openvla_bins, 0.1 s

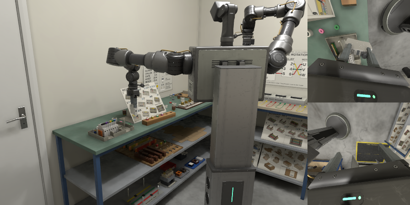R 617 -309 1565, 1 97 25, 41 -23 88, 110. L -143 20 1674, 2 97 25, 47 21 -86, 44. Base. Camera 635, -1 -97 -25

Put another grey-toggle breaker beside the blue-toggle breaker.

128 128 128 128 128 128 255 110 128 128 127 116 125 79 128 128 128
